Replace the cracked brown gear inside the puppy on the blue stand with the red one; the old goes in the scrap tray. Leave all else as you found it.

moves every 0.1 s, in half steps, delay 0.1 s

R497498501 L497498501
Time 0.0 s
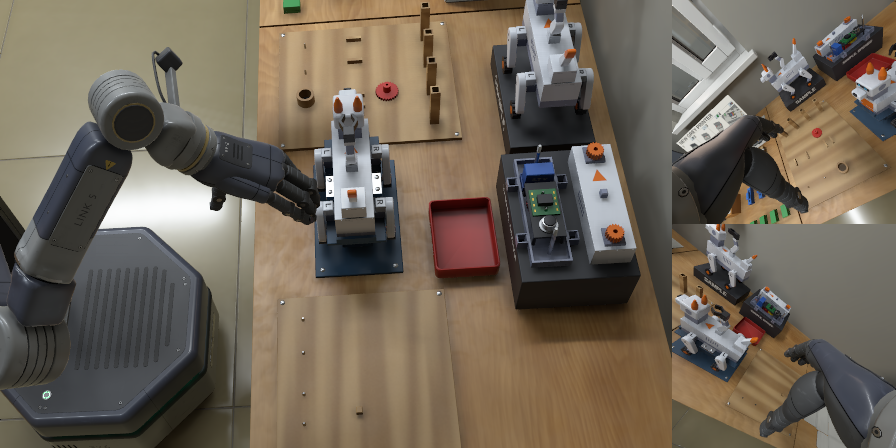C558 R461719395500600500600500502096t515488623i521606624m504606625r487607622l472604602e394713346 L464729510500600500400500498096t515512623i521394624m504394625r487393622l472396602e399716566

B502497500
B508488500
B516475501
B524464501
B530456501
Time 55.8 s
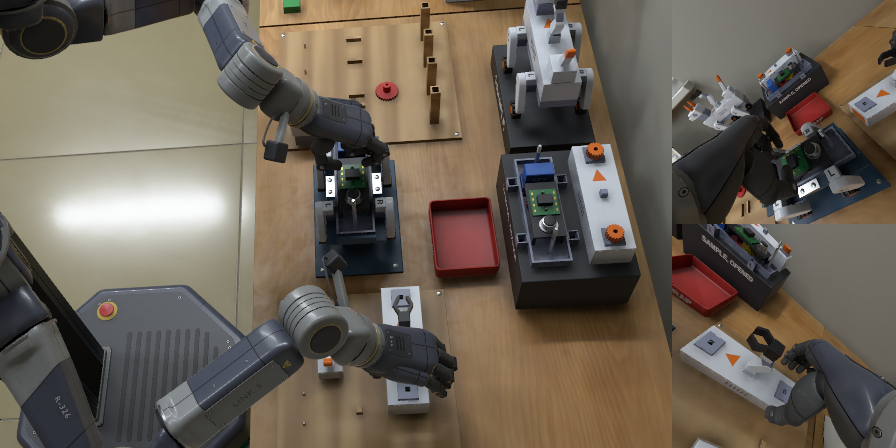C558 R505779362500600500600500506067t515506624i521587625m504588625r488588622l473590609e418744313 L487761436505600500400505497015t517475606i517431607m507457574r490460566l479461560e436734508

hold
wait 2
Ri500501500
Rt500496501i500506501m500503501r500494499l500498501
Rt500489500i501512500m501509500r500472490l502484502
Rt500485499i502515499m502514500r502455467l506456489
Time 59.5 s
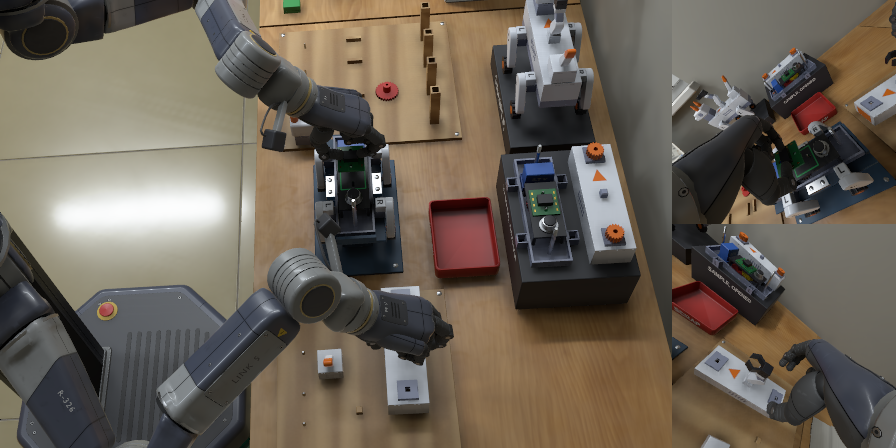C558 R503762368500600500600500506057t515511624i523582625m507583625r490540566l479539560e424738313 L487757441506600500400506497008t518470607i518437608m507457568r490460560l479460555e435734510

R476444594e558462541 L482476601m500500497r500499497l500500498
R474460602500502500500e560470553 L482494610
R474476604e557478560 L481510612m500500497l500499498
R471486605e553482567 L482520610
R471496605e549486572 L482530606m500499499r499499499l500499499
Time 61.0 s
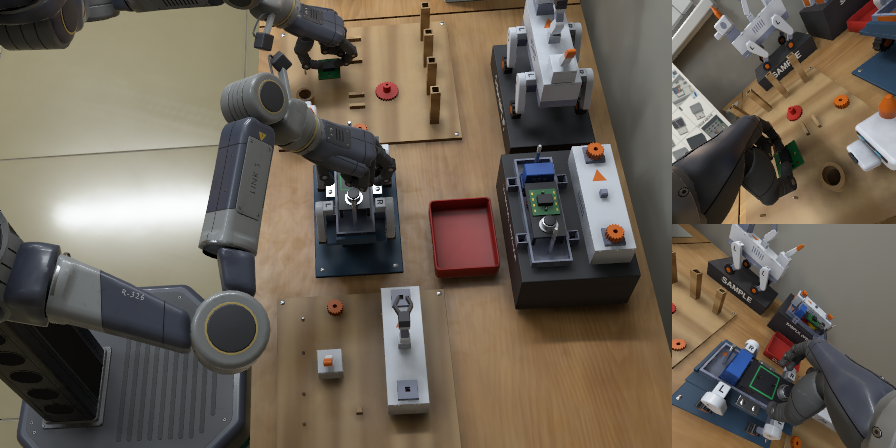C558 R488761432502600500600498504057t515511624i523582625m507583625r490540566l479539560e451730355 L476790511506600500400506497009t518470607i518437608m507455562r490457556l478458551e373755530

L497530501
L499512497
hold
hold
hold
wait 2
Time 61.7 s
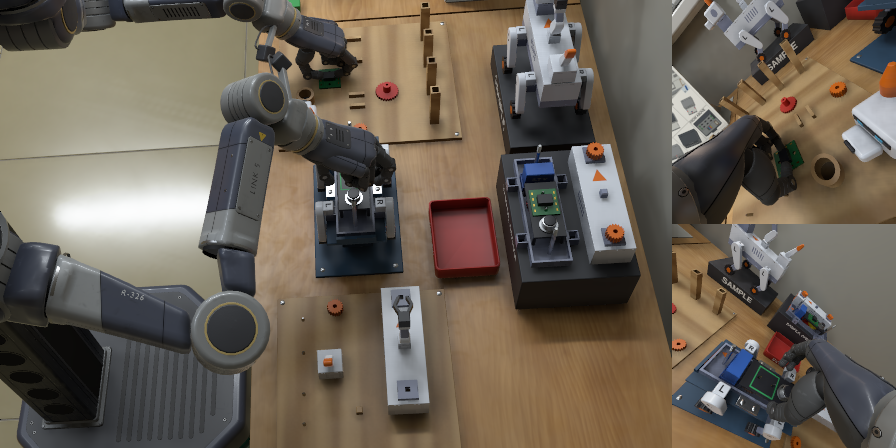C558 R488761432502600500600498504057t515511624i523582625m507583625r490540566l479539560e451730355 L476795512506600500400506497009t518470606i518437608m507455562r490457556l478458551e371758527

R497500497
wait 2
R499500497
R500512496 Lt500498499i501503499
R500524496 Lt500501500i500499500
R499526497 Lt500502500i500498500
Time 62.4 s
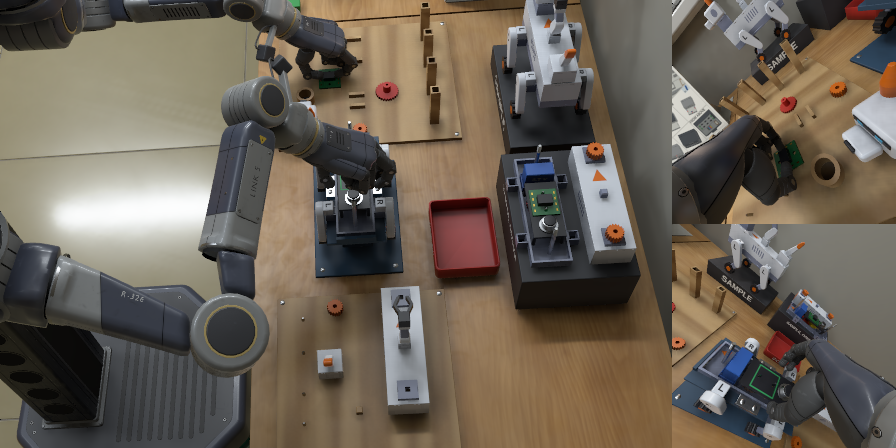C558 R488763432502600500600498504057t515511624i523582625m507583625r490540566l479539560e451730354 L476795512506600500400506497009t518470606i518437608m507455562r490457556l478458551e371758527

R499520497 Lt500503500i500497500
Lt499504501i499496500
Lt499503500i499496500m500500501r500501501l500500501
L498492499t500502500m500501502r500501502
L498484499
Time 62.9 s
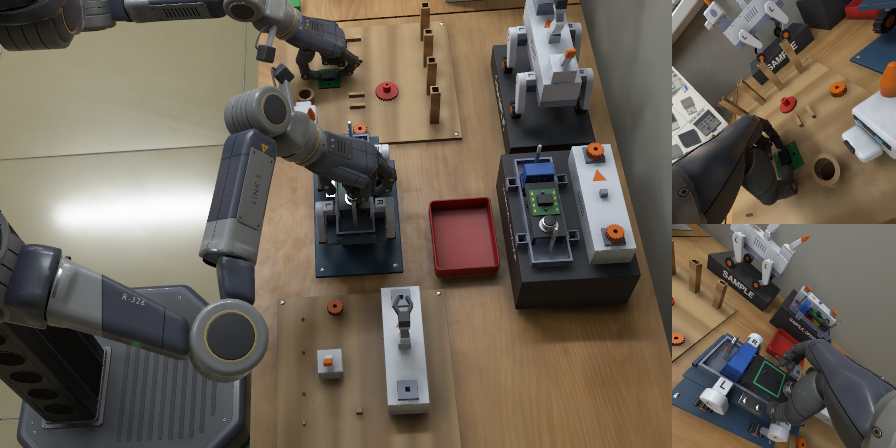C558 R488767431502600500600498504057t515511624i523582625m507583625r490540566l479539560e450733354 L476795512506600500400506497016t517474607i517432608m507455563r490457556l478458551e371758527

L499480497m500501505r500502503l501502503
L499482497m500500506r500503503l500501503
L498488499m500500506r500501506l501501505
L498494499m500500505r500500505
Lm500500504l500500503
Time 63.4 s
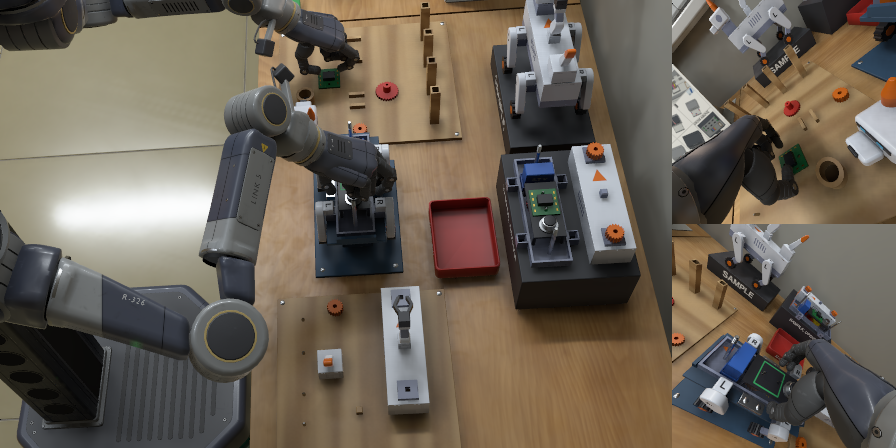C558 R488767431502600500600498504057t515511624i523582625m507583625r490540566l479539560e450733354 L476792512506600500400506497016t517475606i517431608m507456570r490460562l478460556e372757528

Lr500500502l500500502
Lr500500502
hold
L497498497l501501501
hold
L499498497m499500501
hold
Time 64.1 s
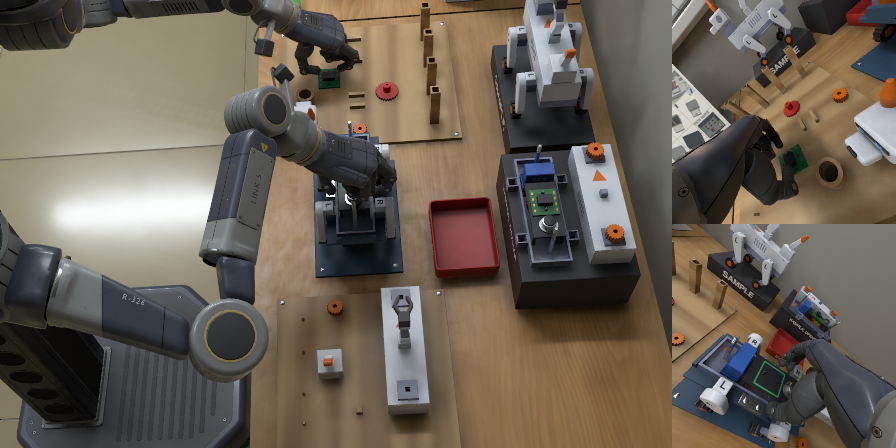C558 R488767431502600500600498504057t515511624i523582625m507583625r490540566l479539560e450733354 L476792512506600500400506497016t517475607i517431608m506456574r490460566l479461559e372757528

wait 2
Rt500506500i500495500m499495500 Lt500499500i501502499
Lt500496499i501504498m500500498r500500498l500500498
Ri500495500m500495500 Lt500499499i500501499m501500500r499500500l500500501
Rt500499500i500495500m500496500 Lt500497499i500503499m500500498r500500499l500500499
R499500497t500499500i500495500m500496500 Lm500500497r500500497l500499498
Ri500495500m500496500 Ll501500497
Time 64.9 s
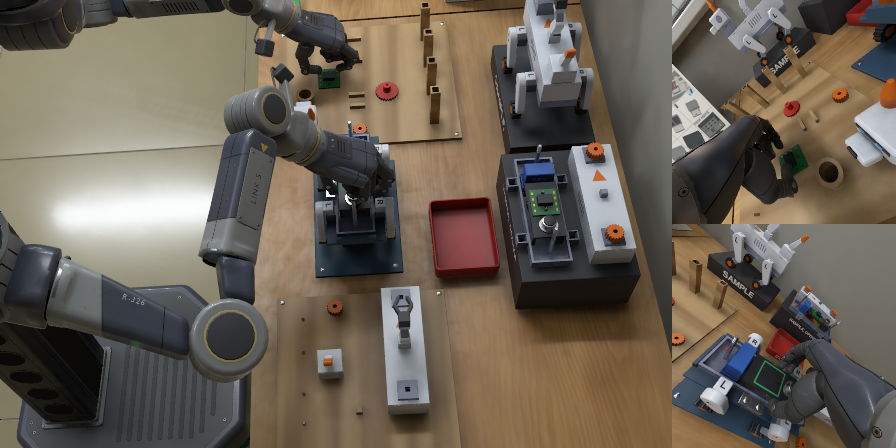C558 R488767431502600500600498504047t515515624i523576625m506577625r490540566l479539560e450733354 L476792512506600500400506497013t517473606i517433607m506456573r490460565l479461559e372757528

Ri501500500m500496500 Lt500501501i500500501m500500502r500500502l500500502
Ri500501500m500496500 Lt500501501r500500502l500500502
Rt500503500i500498500m500501500 Lr500500502l500500502
Rt500507499i499495499m500499499r500501498l500500498 Lr500500501
R498494499r500500497 L502490490499502502500m500500501
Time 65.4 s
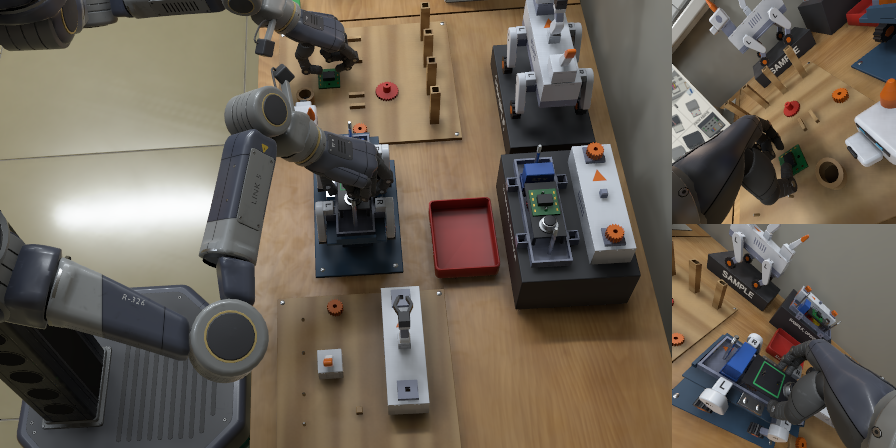C558 R488767431502600500600498504045t515514624i524574626m506574625r490540566l479539560e450733354 L476792512506600500400506497011t517472606i518435608m506456573r490460565l479461559e372757528

R498484499t500507500m500497500r500500497l501500497e505484502 L509476475495506502500
R499472497m500497500r500500497 L516460459490510502500
R497462497l501501498 L522446444488514503500
R497454497r500501498l500501498 L526436437487518505500e564462524
R498452499 L527434433486518507500e569458522
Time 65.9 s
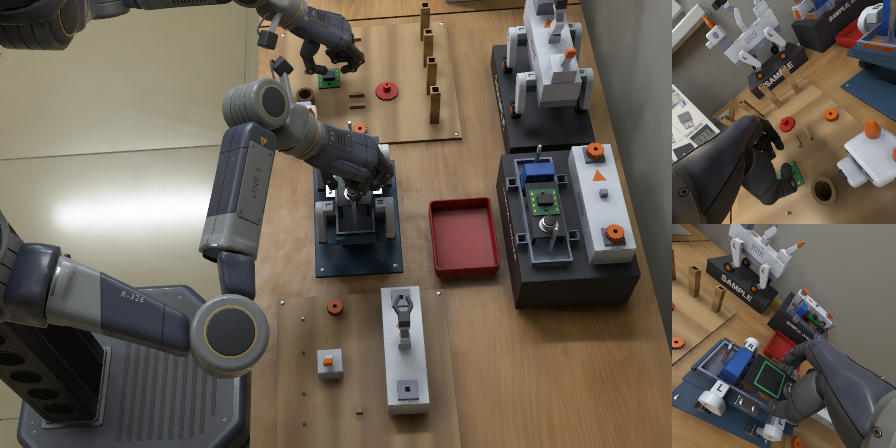C558 R488762431502600500600498503044t515515625i523573625m506574625r490540562l479539556e451730354 L480784504503600494400504503011t517472606i518435608m506456574r490460566l479461559e379753531

R498450490500496500500 L529434434484518506500e571462512
R495450476499492502500r500501498l500501499 L528436436485518504500e567466506
R492456448499488502500 L522444444488516503500
R488470423500486500500 L515456456490512502500
R486488404500484500500e466514404 L508472471493506501500
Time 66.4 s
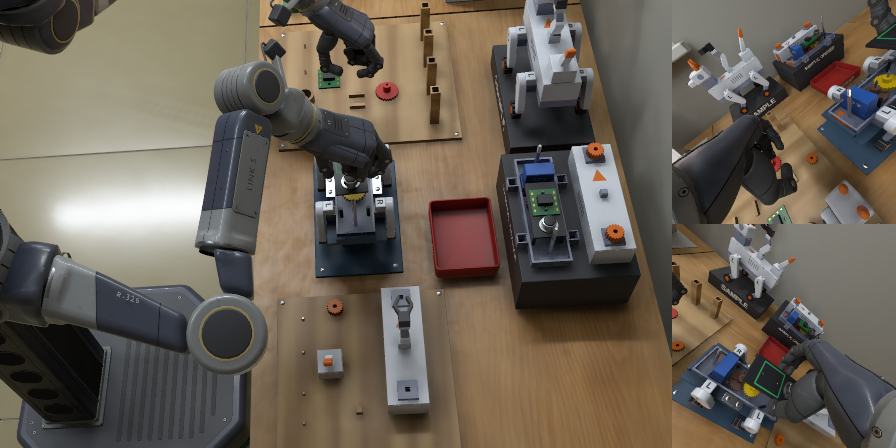C558 R487749426501600500600499509044t515515625i523573625m506574625r490541559l478541554e451724349 L487767487496598481402500520011t517472606i518435608m506456574r490460566l479461559e397743534

R486502398499482502500e452524396 L504488486
R486512398499480502500e440530399
R485522400499480502500e429536408
R486528404499482502500e422538415
R488534409499484502500
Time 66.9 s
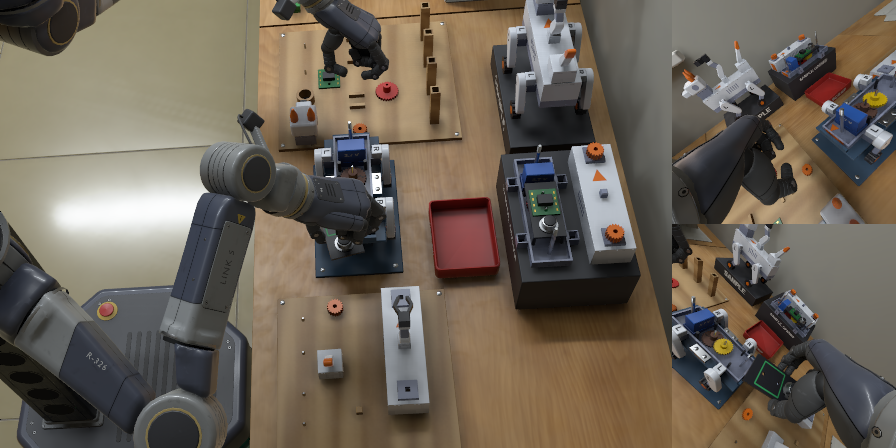C558 R484750399501600500597499526043t515515625i523573625m506574625r490541559l478541554e437731323 L489764483495597478403500522011t517472606i518435608m506456574r490460566l479461559e401741534

R488536427499486502500
R492534453500488500500
R496524474500494500500
hold
R498502499
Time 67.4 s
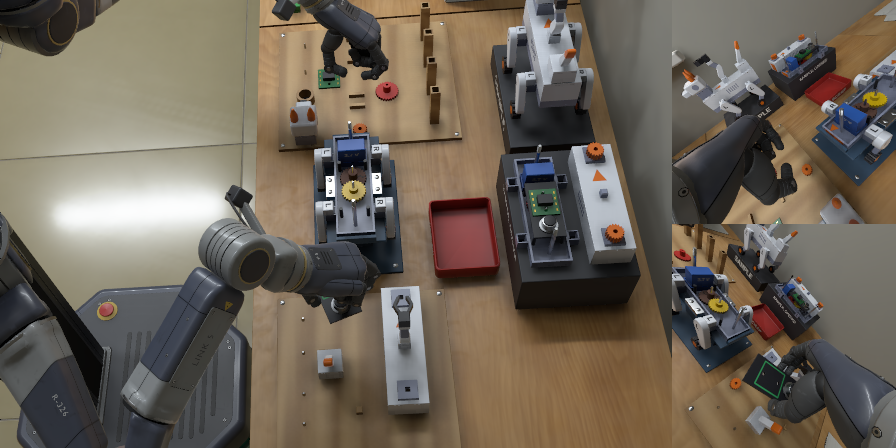C558 R482759383500600500593500537043t515515625i523573625m506574625r490541559l478541554e420740311 L489764483495597478403500522011t517472606i518435608m506456574r490460566l479461559e400741534

hold
hold
hold
L497484483503498499500
L495472461505494498500
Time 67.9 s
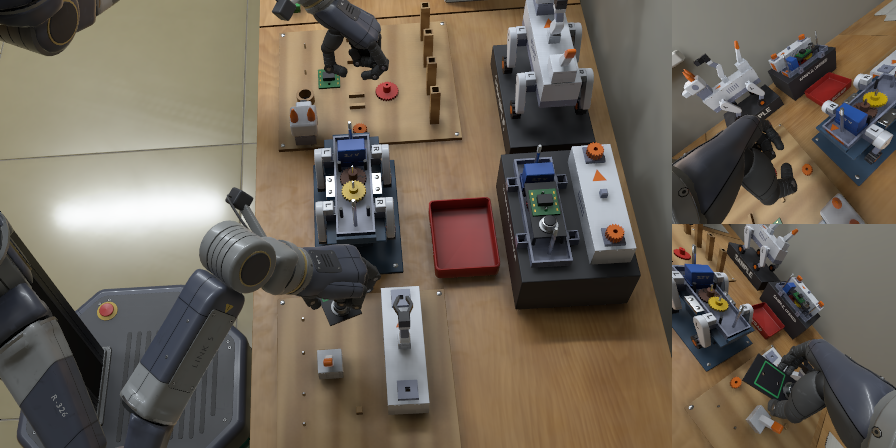C558 R482760383500600500593500537043t515515625i523573625m506574625r490541559l478541554e420740311 L489764483495597478402500522011t517472606i518435608m506456574r490460566l479461559e400741534

L496468430511490496500
L498474405512486497500e570468481
L498482392513484495500e584464467
L497488389513484495500e591468453
L496496386513484495500e596472435
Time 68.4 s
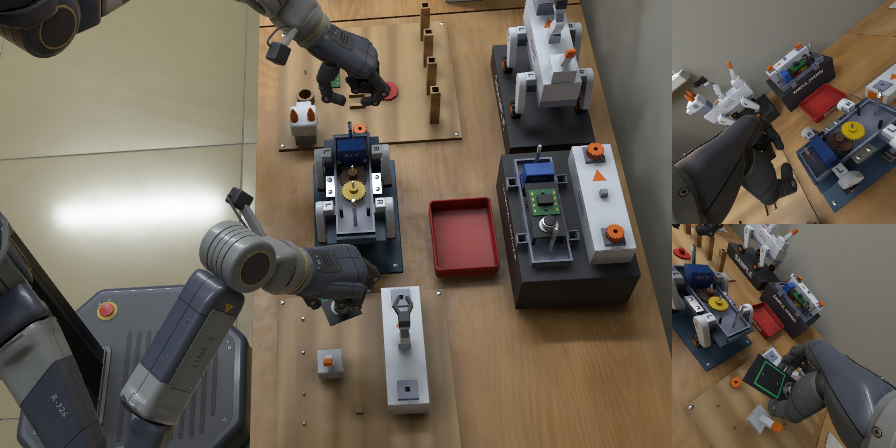C558 R482760383500600500593500537043t515515625i523573625m506574625r490541559l478541554e420740311 L488757461500599488401501511011t517472606i518435608m506456574r490460566l479461559e415735530

L495502388513484495500e596474422
L497512398511486496500e582480418
L496520415508486497500
L496526446506490496500
L497528477505496498500
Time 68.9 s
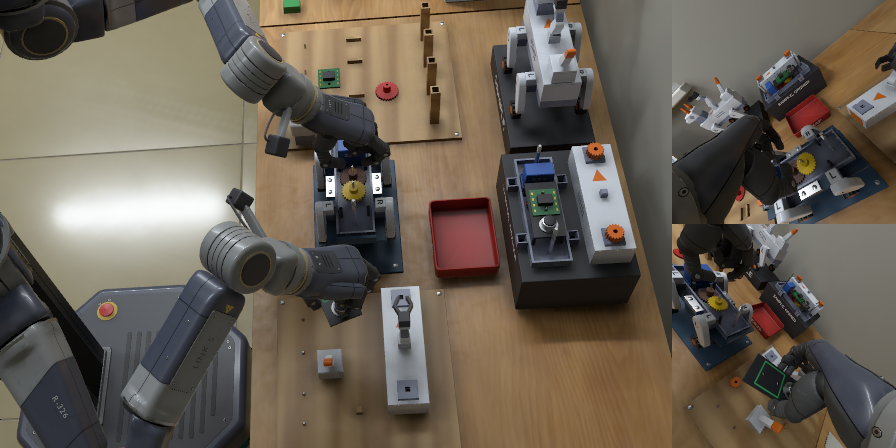C558 R482760383500600500593500537043t515515625i523573625m506574625r490541559l478541554e420740311 L488760434505600499400505498011t517472606i518435608m506456574r490460566l479461559e437729510

L498520495
hold
hold
hold
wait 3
L498498504
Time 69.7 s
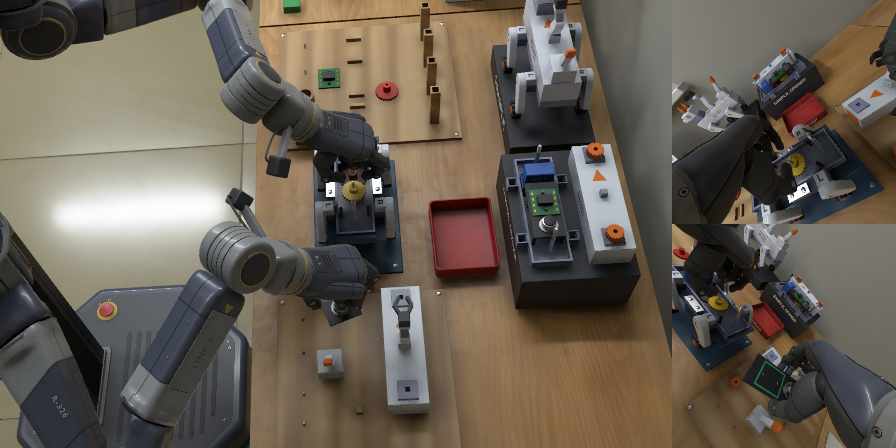C558 R482760383500600500593500537043t515515625i523573625m506574625r490541559l478541554e420740311 L488764433505600501400505497011t517472606i518435608m506456574r490460566l479461559e439730507

hold
hold
hold
L497518501
L497536503498498499500
L497538503
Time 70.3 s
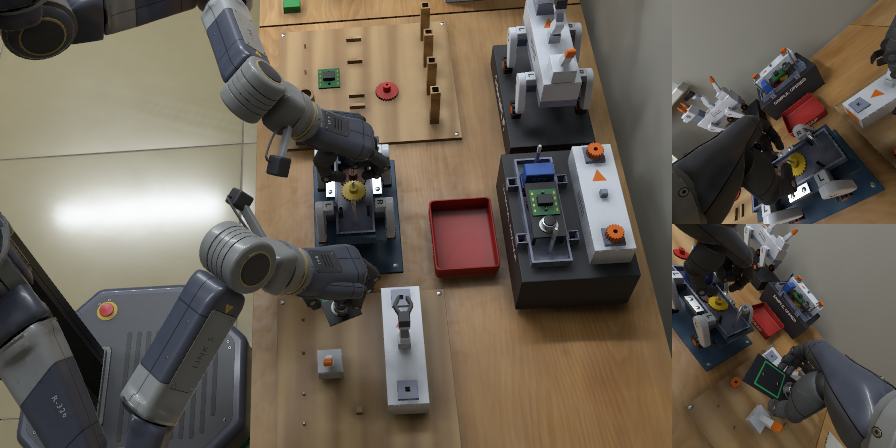C558 R482760383500600500593500537043t515515625i523573625m506574625r490541559l478541554e420740311 L488765433505600500400505497011t517472606i518435608m506456574r490460566l479461559e438731507

L497528501e495510502
L497516501
hold
hold
hold
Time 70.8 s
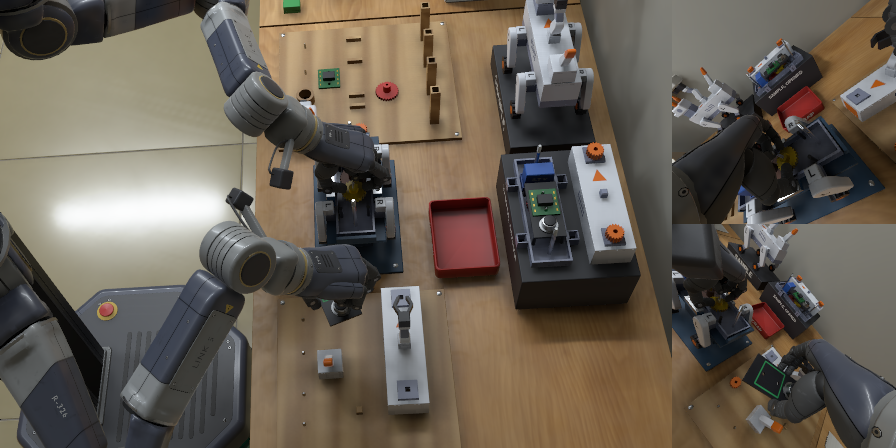C558 R482760383500600500593500537043t515515625i523573625m506574625r490541559l478541554e420740311 L488772433505600500400505496011t517472606i518435608m506456574r490460566l479461559e437734508

Lt500495500i500505500
hold
Li500505500
Lt500498500i500505500
Lt500503500i500505500
Lt500503500i500501500
